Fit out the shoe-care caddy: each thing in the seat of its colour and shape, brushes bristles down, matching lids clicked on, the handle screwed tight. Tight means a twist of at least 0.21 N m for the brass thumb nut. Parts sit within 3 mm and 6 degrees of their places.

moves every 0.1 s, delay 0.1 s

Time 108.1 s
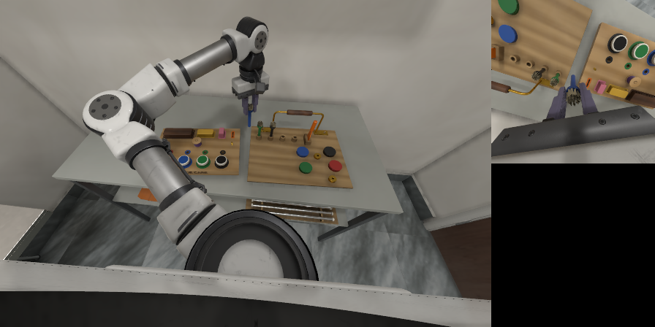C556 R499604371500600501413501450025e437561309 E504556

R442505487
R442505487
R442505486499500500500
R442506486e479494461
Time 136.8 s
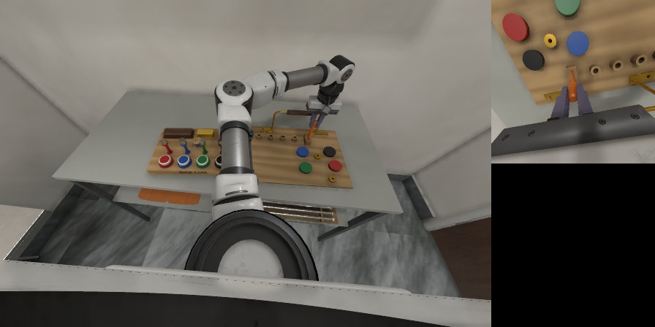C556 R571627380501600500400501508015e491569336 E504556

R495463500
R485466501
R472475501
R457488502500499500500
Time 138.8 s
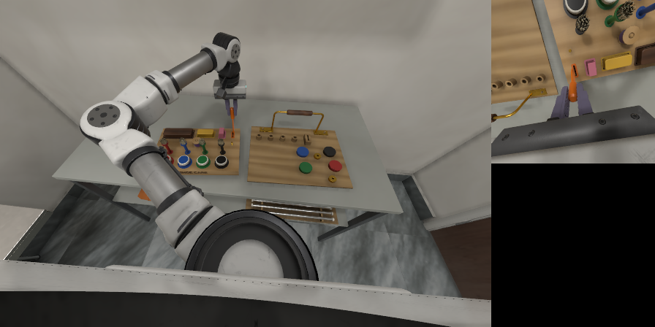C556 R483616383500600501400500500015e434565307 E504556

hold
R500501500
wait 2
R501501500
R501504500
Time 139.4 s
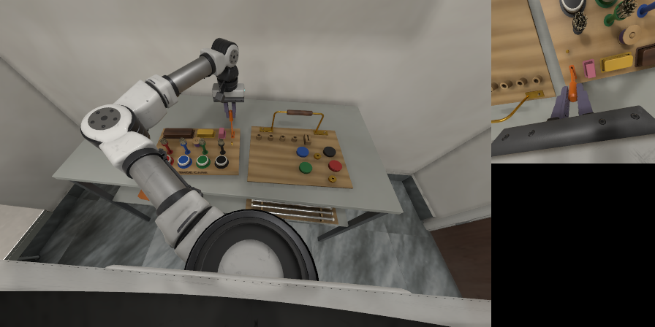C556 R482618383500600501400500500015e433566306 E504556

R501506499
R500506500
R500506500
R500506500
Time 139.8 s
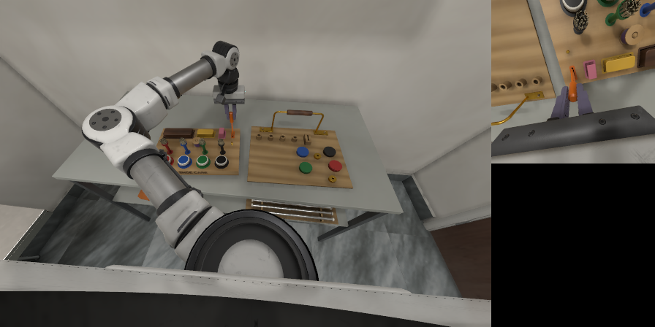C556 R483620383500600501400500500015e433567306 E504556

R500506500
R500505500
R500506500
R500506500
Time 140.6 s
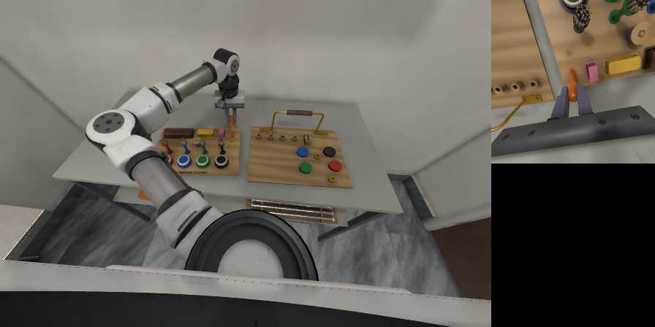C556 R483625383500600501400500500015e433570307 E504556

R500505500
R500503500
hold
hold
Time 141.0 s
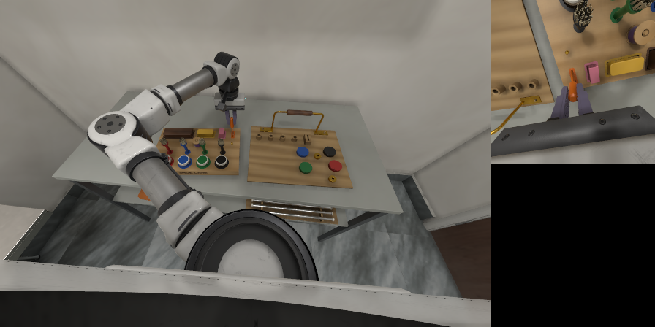C556 R483627383500600501400500500015e433571307 E504556

R500500500500500500510
R500500500500500500509
hold
hold
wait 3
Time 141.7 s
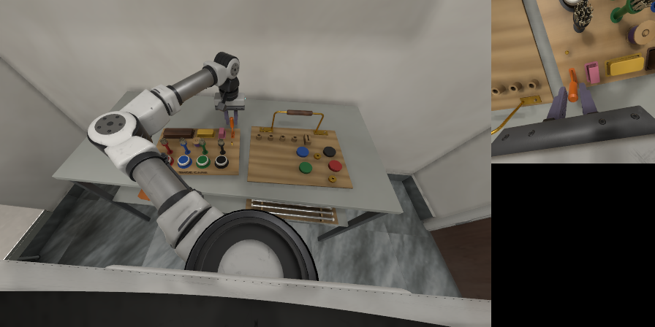C556 R483627383500600501400500500024e433571307 E504556

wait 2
R500491500
R500479500
R501465500
R504459498500500500540
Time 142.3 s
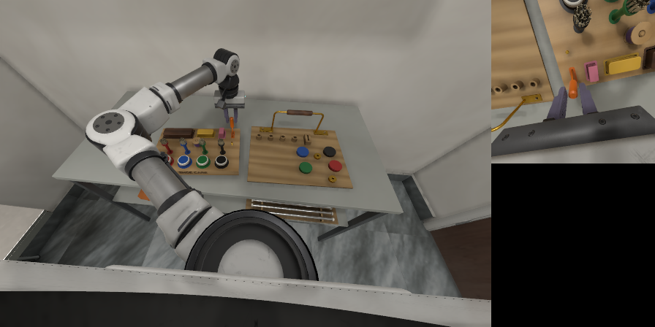C556 R483623383500600501400500500024e433569306 E504556

R513465495500500500540
R522479492500500500540
R535497488499500500540
R545508484499500500530
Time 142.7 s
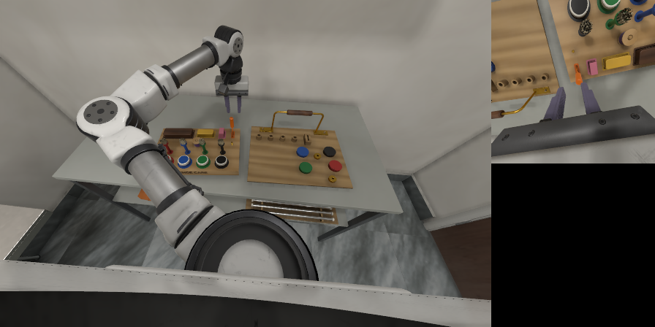C556 R487610381500600501400500500038e435562307 E504556

R551514481
R552514480
R552515480
R552515481
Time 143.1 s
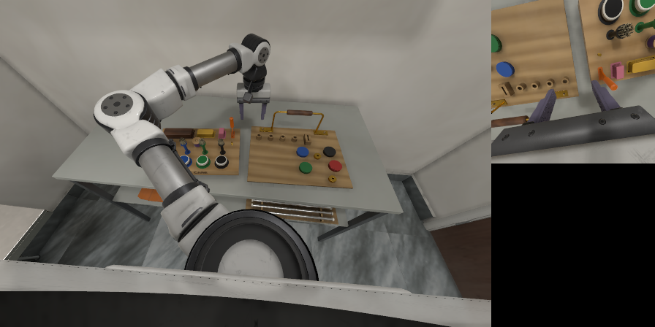C556 R507614374500600501400500500068e441562313 E504556

R553515481
R553514481
R552514481
R552514481
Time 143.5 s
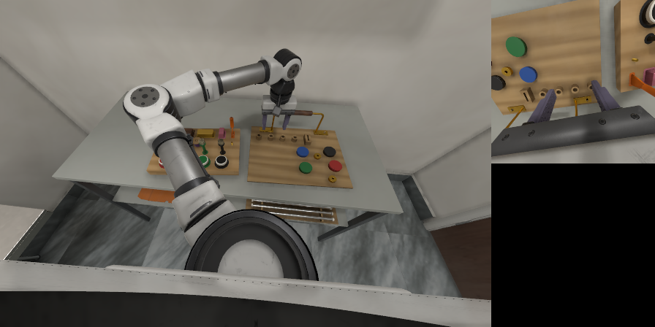C556 R529620367500600500400500500068e450564320 E504556

R552514481
R552514481
R552514481
R552514481
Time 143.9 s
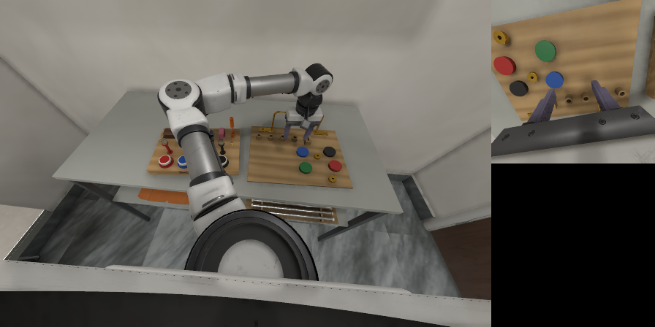C556 R550626359500600500400500500068e464566329 E504556

R552515481
R553515481
R552514481
R551515482
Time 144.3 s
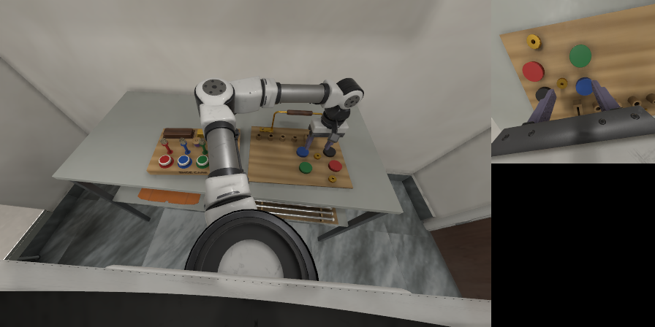C556 R571632351500600500400500500068e482568335 E504556

R546517484
R539519486
R524519491
R511516496
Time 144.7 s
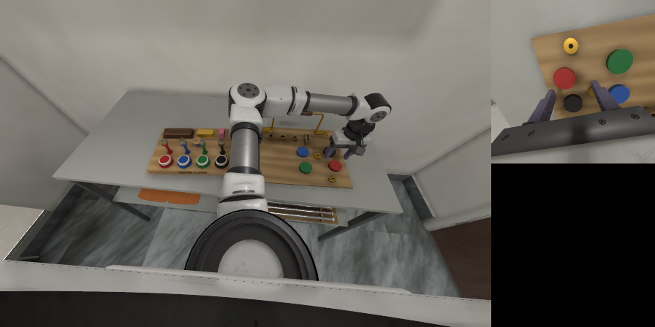C556 R590639345500600500400500500068e500572337 E504556

R502510499
R500504500
hold
hold
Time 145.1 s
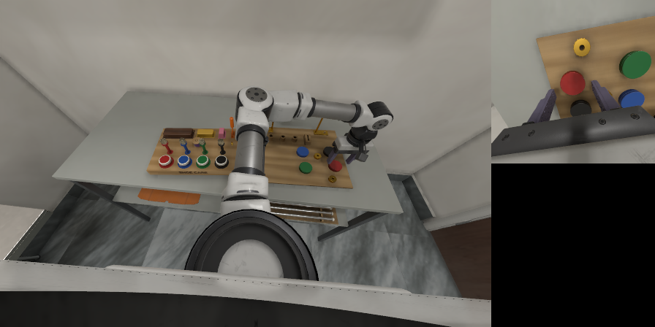C556 R593643344500600500400500500068e503575337 E504556

hold
R500509500501500500500
R500517500
R500520500
R500516500
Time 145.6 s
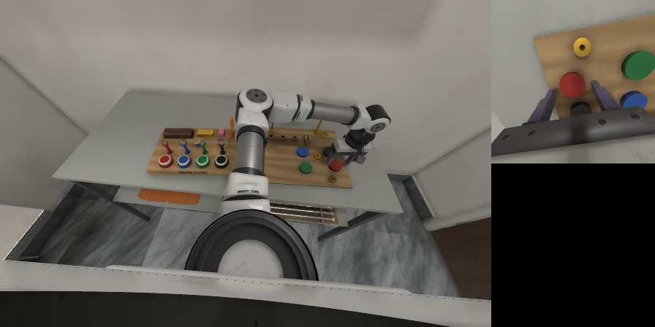C556 R593647344500600501400500500068e503576337 E504556

R500509500
R500504500
hold
hold
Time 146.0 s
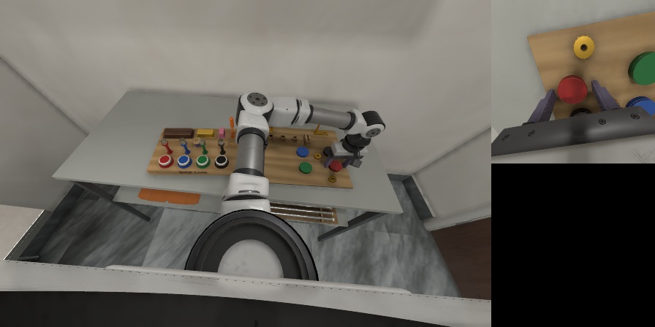C556 R593651344500600501400500500068e504578337 E504556

R500500500500500500474
hold
hold
hold
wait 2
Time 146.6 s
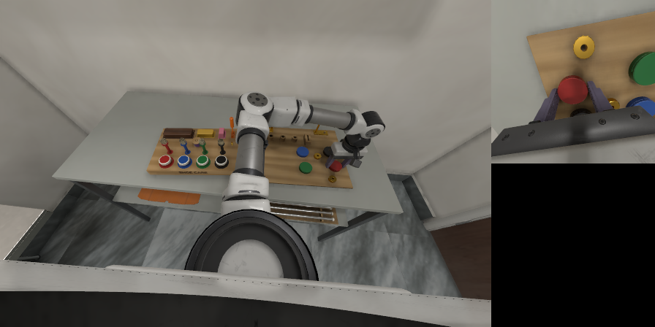C556 R593651344500600501400500500052e504578337 E504556

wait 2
R499490500
R497479500
R489469500
R479466500500499500500
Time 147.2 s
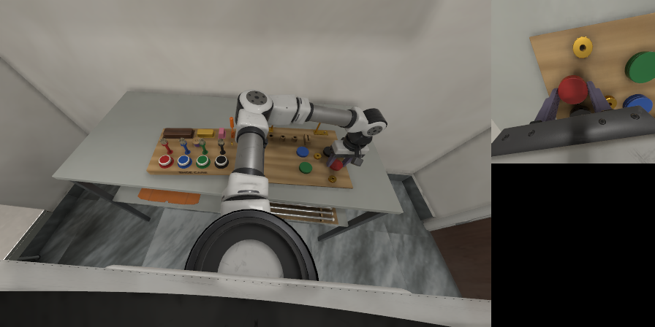C556 R593647344501600501400501500052e503576337 E504556

R466467500500498500500
R456472500499497500500
R448478500499496500500e448489492
R444483500499494501500e446492489
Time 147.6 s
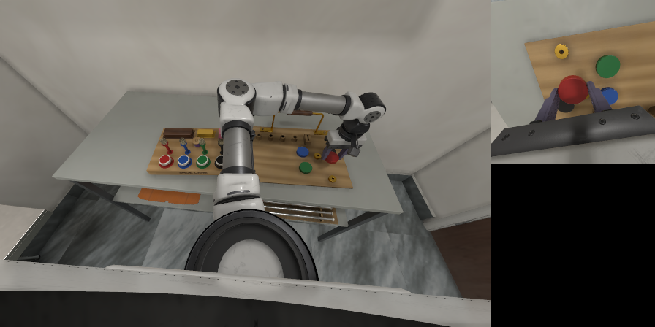C556 R580635344501600501400501498052e490569336 E504556

R442488500500494501500
R442491500500494500500
R442493500500494500500
R442493500499494501500
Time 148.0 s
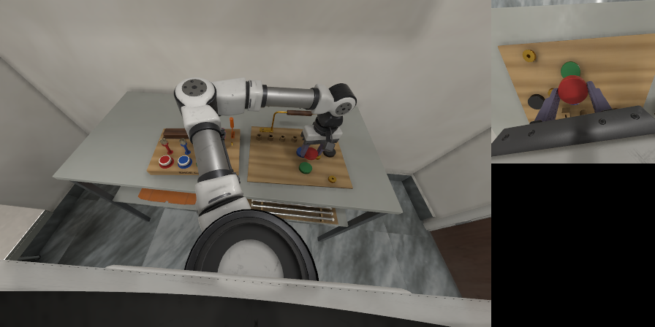C556 R557629344501600502401501490052e467566330 E504556

R442493500499494501500
R442493500500494501500
R441493500500494500500
R442492500500494500500
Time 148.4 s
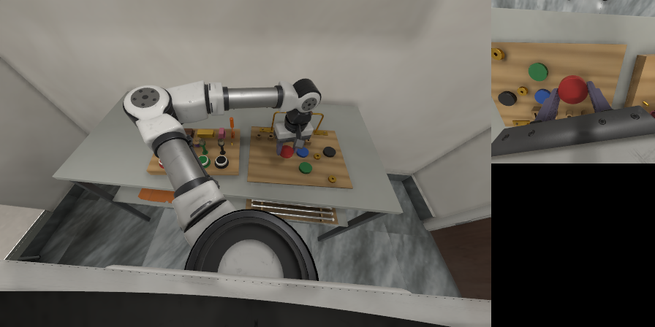C556 R533626343500600501402501481052e446564317 E504556

R442493500500494500500
R442493500500494501500
R442493501500494501500
R442493501499495501500
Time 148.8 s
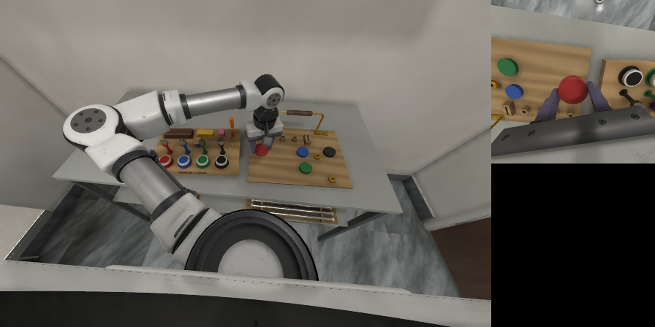C556 R509623343500600502404501473052e429564300 E504556

R442493500499495500500
R442493500500494500500
R442493500500494500500
R442493501500494501500
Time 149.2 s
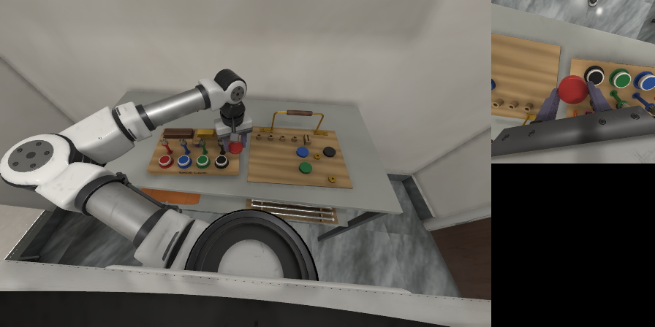C556 R486620343500600501406501466052e418564282 E504556

R442493501500494501500
R441493501500494501500
R441493501500494500500
R442494501500494500500
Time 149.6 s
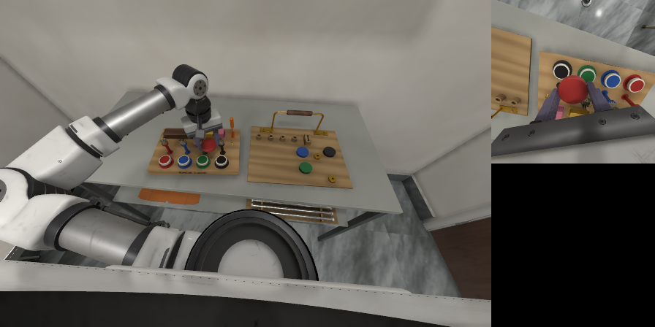C556 R461618343500600501409500458052e413565266 E504556

R442496500500494500500
R442499500500495501500
R445505501
R450511501
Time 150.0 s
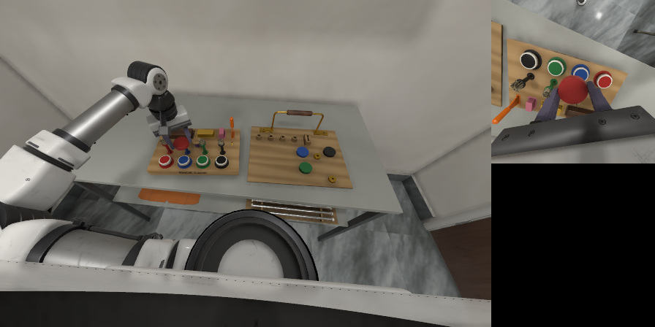C556 R438616343500600501413500451052e411566256 E504556

R458519500
R466525500
R477532501
R485535501
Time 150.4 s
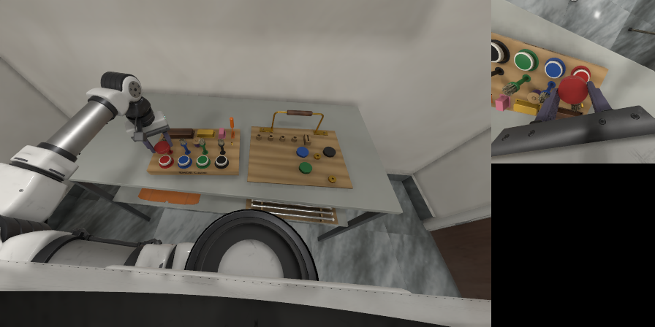C556 R420623343500600501413500450052e410571253 E504556

R493531500
R497522500
R499512500
R500505500
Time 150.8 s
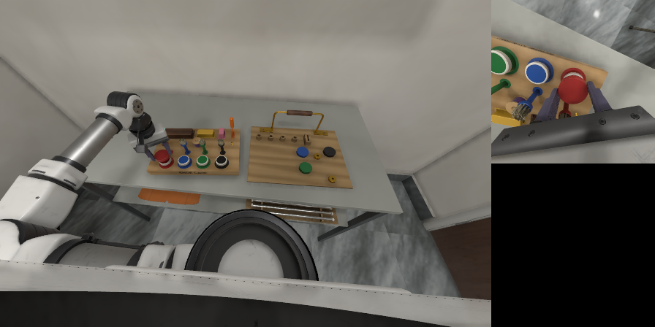C556 R415635343499600501413500450052e410577252 E504556

hold
hold
hold
R500503500
R500506500
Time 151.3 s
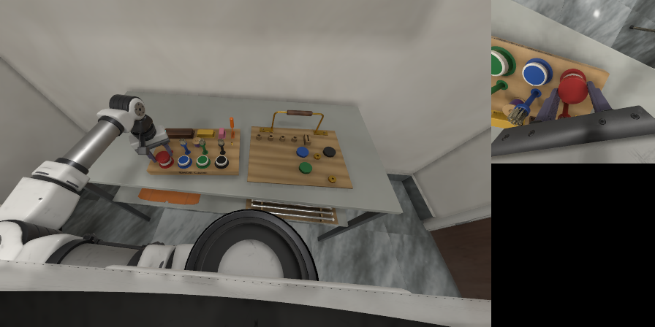C556 R415636343499600501413500450052e410577252 E504556

R500508501501499499500
R501508501
R500507500500500500500
R500507500
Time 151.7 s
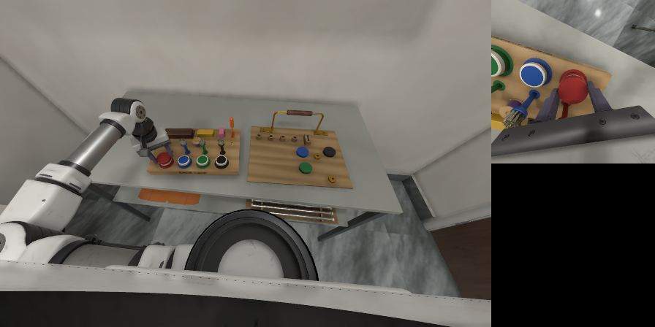C556 R415639343500600502414501449052e410579252 E504556

R500511500
R500513500
R501512500
R501512500
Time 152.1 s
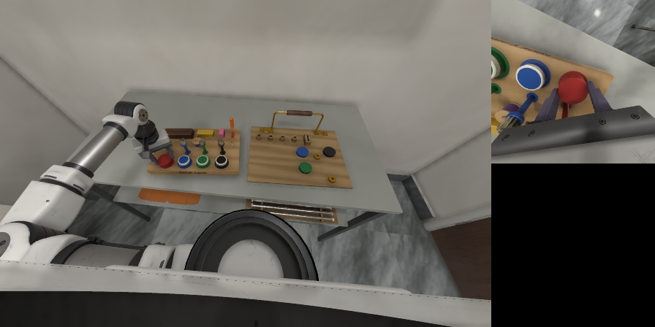C556 R415641343499600501413500450052e409580252 E504556

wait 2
R500506500
R500501500500500499511
R500500500
hold
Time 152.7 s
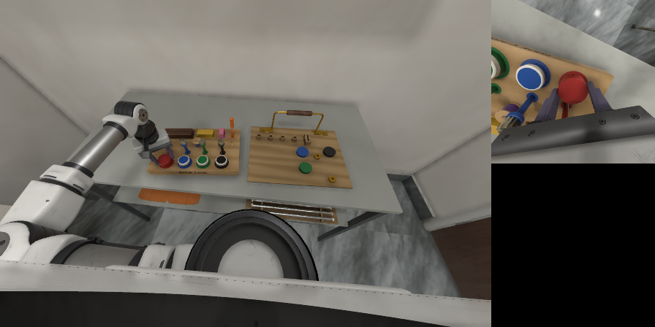C556 R415641343499600501414500450052e410580252 E504556

hold
hold
hold
R500490500e500498499
R501478500500500500505e500493499
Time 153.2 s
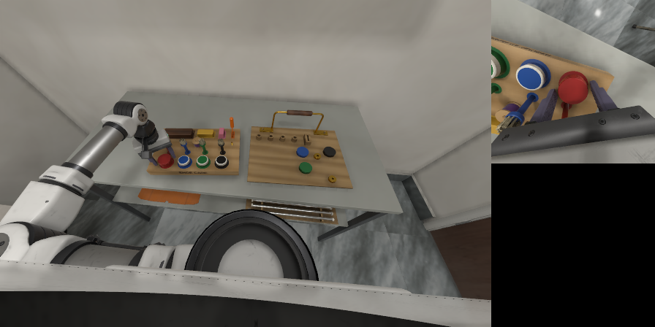C556 R415641343500600501414501450063e410580252 E504556

R504463500
R508456501
R517458502
R527466504
